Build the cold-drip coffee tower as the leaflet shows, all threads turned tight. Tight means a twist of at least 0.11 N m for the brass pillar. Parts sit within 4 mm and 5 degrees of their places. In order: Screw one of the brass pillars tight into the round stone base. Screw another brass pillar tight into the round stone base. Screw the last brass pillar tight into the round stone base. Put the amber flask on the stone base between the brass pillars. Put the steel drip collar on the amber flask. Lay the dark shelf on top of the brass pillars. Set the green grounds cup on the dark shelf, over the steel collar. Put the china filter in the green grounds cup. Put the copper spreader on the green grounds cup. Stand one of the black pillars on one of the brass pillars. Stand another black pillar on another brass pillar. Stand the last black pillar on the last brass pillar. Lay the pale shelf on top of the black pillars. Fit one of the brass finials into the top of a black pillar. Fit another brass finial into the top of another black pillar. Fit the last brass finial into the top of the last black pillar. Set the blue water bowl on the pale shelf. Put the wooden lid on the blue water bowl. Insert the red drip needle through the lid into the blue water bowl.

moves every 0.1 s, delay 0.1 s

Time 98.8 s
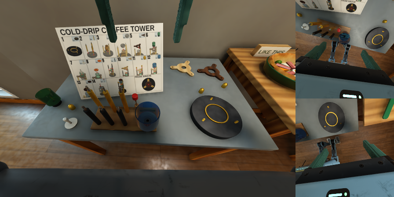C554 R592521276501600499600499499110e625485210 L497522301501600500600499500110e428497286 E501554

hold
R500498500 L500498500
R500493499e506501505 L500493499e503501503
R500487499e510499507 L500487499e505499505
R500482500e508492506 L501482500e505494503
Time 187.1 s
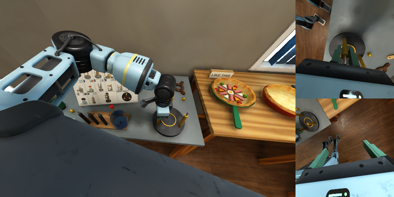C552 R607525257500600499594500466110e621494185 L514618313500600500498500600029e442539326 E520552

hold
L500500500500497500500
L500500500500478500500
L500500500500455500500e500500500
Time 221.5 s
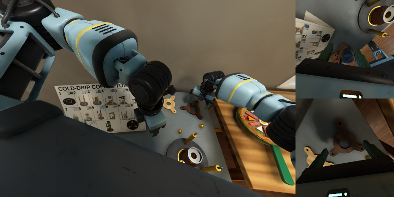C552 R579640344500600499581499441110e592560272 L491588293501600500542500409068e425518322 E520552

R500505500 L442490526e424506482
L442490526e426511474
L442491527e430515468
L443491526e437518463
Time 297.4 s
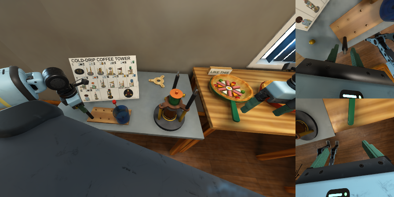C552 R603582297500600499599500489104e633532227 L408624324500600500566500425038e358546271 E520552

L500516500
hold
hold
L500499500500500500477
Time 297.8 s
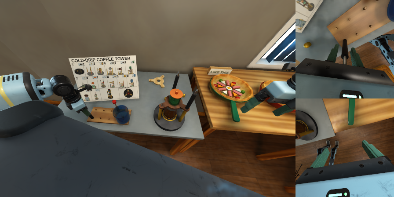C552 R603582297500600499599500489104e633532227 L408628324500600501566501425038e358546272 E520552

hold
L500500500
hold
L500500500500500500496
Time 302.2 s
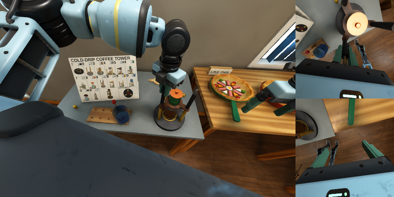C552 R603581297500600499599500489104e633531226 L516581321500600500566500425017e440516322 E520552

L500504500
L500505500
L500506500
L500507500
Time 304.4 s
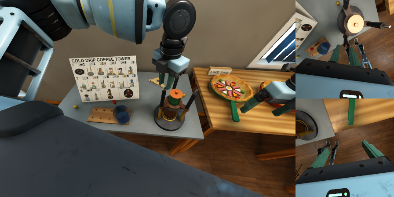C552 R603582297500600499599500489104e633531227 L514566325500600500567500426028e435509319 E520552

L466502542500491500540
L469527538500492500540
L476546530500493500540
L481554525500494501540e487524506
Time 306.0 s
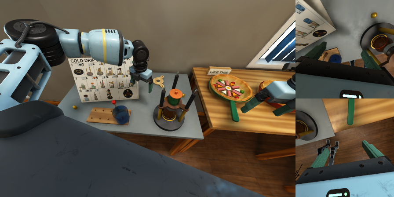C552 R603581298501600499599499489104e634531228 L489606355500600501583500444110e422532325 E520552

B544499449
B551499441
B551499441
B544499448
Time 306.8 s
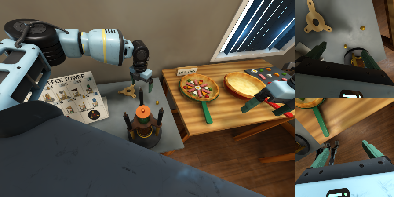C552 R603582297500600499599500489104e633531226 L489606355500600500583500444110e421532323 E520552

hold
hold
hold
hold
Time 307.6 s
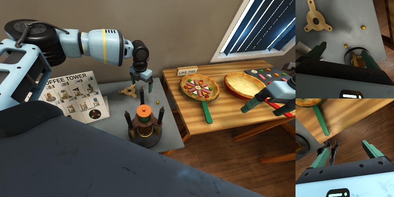C552 R603582297500600499599500489104e633531227 L488607356500600501583500445110e421532324 E520552

L478520525500495500500
L473525532500493500500
L471528535500492500500
L470528535500492500500e501516501
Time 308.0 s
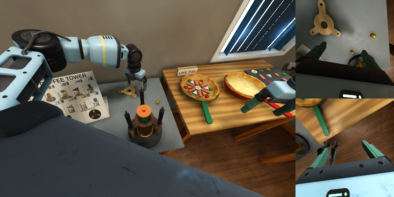C552 R603582297500600499599500489104e633531227 L477617369500600500588500453110e418540324 E520552

L469528535500492500500
L470528535501492500500
L474530530501493500500
L481531524501495500500
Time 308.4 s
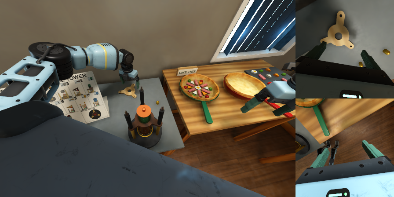C552 R603582297500600499599500489104e633531227 L464630383500600500593500464110e421549324 E520552

L490528514501497500500
L497523504
L500512500
L501504500500500500500
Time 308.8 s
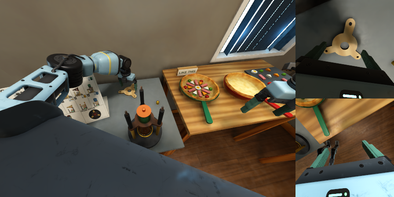C552 R603582297500600499599500489104e633531227 L461640386500600501594500466110e425556324 E520552

hold
hold
hold
hold
L499508500
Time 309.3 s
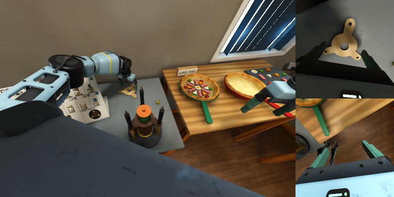C552 R603582297500600499599500489104e633531227 L461640387500600501594500467110e426556324 E520552

L499517500
L500520499
L501516500
L500510500
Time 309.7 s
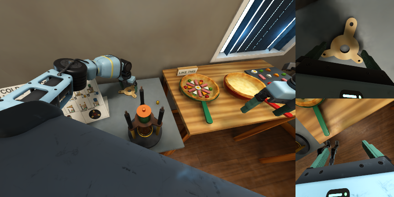C552 R603582297500600499599500489104e633531227 L461646387500600500594500467110e428561324 E520552

L500503500
hold
L500500500500500500478
L500500500
hold
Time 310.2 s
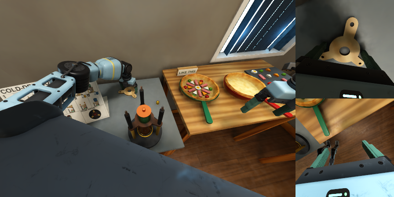C552 R603582297500600499599500489104e633531227 L461648387500600501594500467110e429561324 E520552

hold
hold
hold
hold
hold
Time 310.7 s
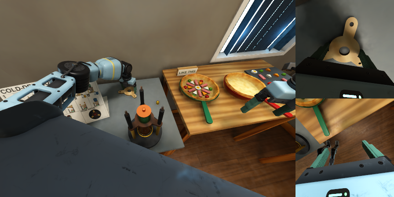C552 R603582297500600499599500489104e633531227 L461648387500600501594500467091e429561324 E520552

hold
L500500500500500500495
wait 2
L500488499500500500504e495488502
L501477498e489479503
L502470495500499500500
L504470489500498500500
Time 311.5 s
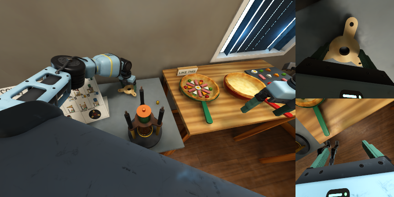C552 R603582297500600499599500489104e633531227 L461640385500600501594500467091e425554324 E520552

L506461483500497500500
L509457476499496500500
L511453472499495500500e480467496
L512449469500494500500
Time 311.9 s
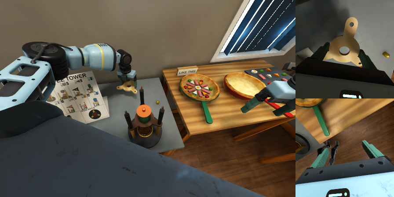C552 R603582297500600499599500489104e633531227 L466619374500600501597500474091e414542323 E520552

L512448468500494500500
L512449469499495500500
L513448470499495500500e491472493
L513448469499494500500e494472493
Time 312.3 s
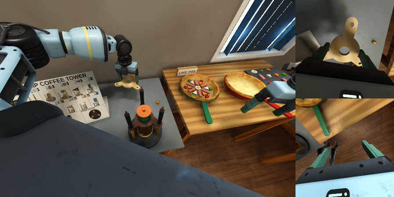C552 R603582297500600499599500489104e633531226 L471599362501600501598500481091e408529320 E520552

L513448468499494500500e494474492
L513447468499495500500e497475493
L513449469499495500500e502475493
L514451469499494500500e503476493
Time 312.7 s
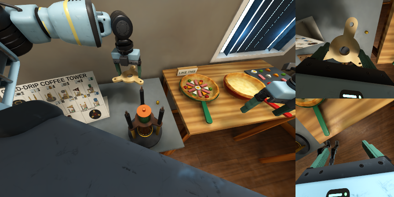C552 R603582298500600499599500489104e633531227 L477577349501600501599499489091e406518317 E520552

L516459461499493500500e504478493
L519468454500492500500e505478493
L521481448500491500500e510480495
L523491445499491500500e514483497
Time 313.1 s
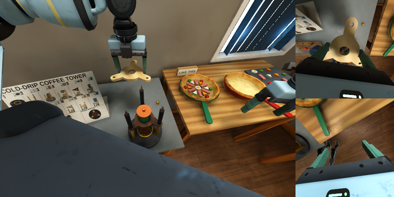C552 R603582297500600499599500489104e633531227 L485562329501600501600499501091e409508314 E520552

L523497444499490500500e518484498
L521499447499491500500e520483497
L515508462499494499500
L509517479500496499500
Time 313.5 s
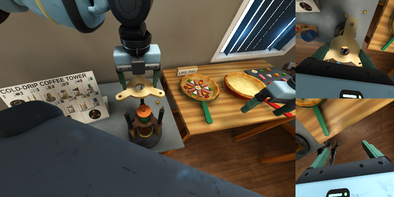C552 R603582297500600499599500489104e633531227 L493562308500600501599499514091e416502313 E520552

L504516492
L501510499
L500507500499500500500
L500506500
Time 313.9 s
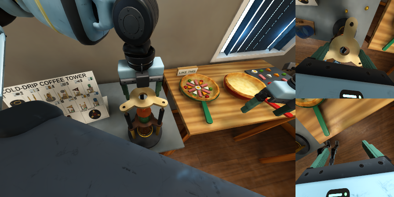C552 R603582297500600499599500489104e633531227 L494568305501600500599499516091e418503314 E520552

hold
hold
L500500500
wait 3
L501501500
L501502500
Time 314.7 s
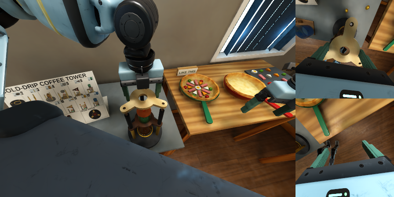C552 R603582297500600499599500489104e633531227 L494569306501600500599499516091e418504314 E520552

L501503500
L500504500
L500505500
L500506500
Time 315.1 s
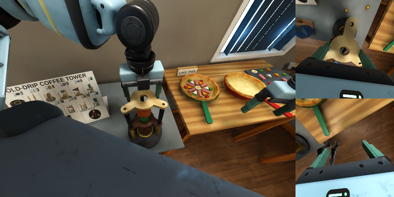C552 R603582297500600499599500489104e633531227 L495571306501600500599499516091e419504315 E520552

L500508500
L500511500
L500513500
L500512500
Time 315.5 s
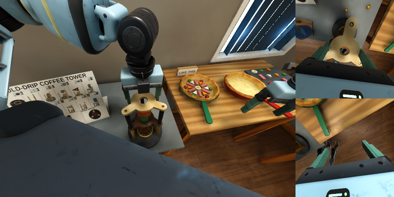C552 R603582297500600499599500489104e633531227 L495575306501600500599499516091e419507316 E520552

L500507500
hold
hold
L500501500500500500513
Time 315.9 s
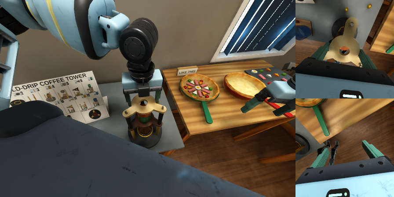C552 R603582297500600499599500489104e633531227 L495577306501600500599499516091e419507316 E520552

hold
hold
hold
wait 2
L498487500
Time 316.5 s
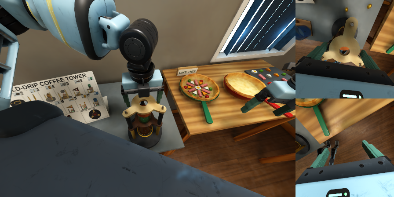C552 R603582297500600499599500489104e633531227 L495577306501600500599499516104e419507316 E520552

L494474501e492489492
L478475504e474491488
L459483507
L446492510
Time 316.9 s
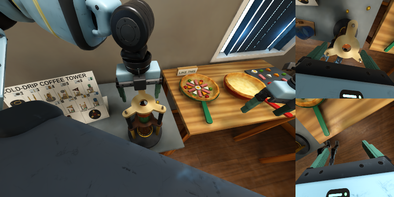C552 R603582297500600499599500489104e633531227 L488569307501600500599499516104e408505312 E520552

L441500511500501500460
L445516510500501501460
L450531509500500501460e453532479
L455541508500500501460e458534478
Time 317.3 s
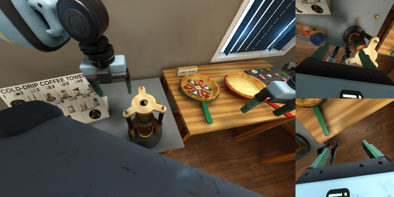C552 R603582297500600499599500489104e633531227 L461574311501600500599499515071e384518303 E520552

L457544508501500500473e463537476
L458545508
L460542507
L467535505500500501500
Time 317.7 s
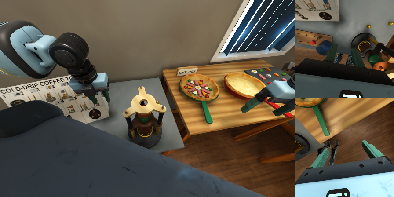C552 R603582297500600499599500489104e633531227 L445591315501600501599499515044e369534291 E520552

L478523504
L489512503
hold
hold
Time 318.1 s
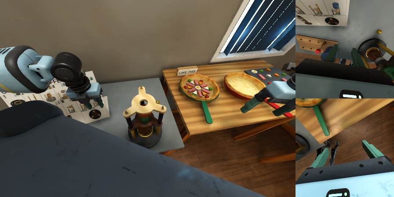C552 R603582297500600499599500489104e633531227 L436600316500600501599499515044e365538286 E520552

hold
L500500500
B499500501
B495504510
B487511527
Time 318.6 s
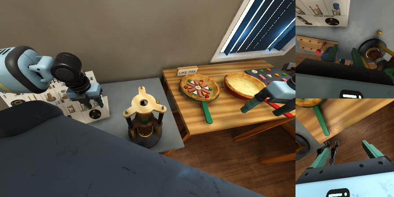C552 R603582297500600499599500489104e632531226 L436600316500600501599500515044e364538286 E520552

B478517544
B472521556
B470523560
B472522557
